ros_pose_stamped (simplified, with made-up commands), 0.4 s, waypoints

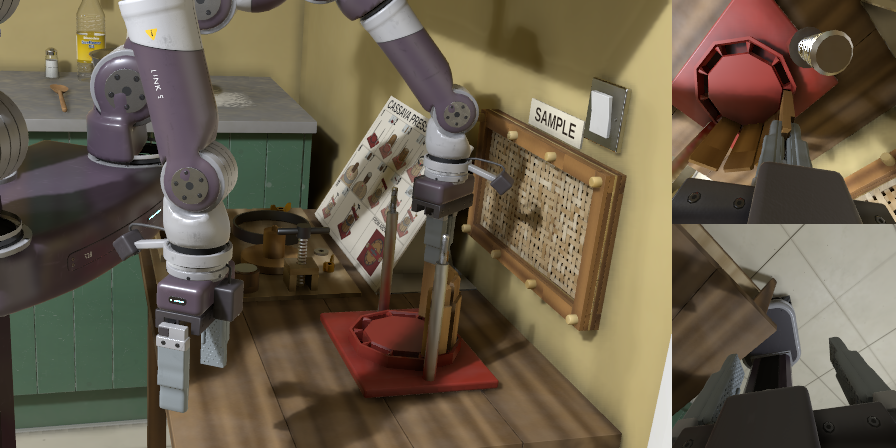R 312 -159 142, 0 0 -100, 0 -100 0, 94. L 497 320 145, 0 0 -100, 40 92 0, 7. Base. Camera 653 -962 624, -23 92 -33, 96 26 7
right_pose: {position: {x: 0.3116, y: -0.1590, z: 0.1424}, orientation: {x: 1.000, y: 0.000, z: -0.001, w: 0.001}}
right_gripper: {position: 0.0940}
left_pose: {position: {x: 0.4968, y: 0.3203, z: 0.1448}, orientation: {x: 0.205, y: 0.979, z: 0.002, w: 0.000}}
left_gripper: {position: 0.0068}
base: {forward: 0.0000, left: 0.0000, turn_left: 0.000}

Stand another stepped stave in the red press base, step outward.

right_pose: {position: {x: 0.3117, y: -0.1586, z: 0.1424}, orientation: {x: 1.000, y: 0.000, z: 0.000, w: 0.001}}
left_pose: {position: {x: 0.4969, y: 0.3202, z: 0.1355}, orientation: {x: 0.205, y: 0.979, z: 0.002, w: 0.001}}
left_gripper: {position: 0.0000}
base: {forward: 0.0002, left: -0.0002, turn_left: -0.001}
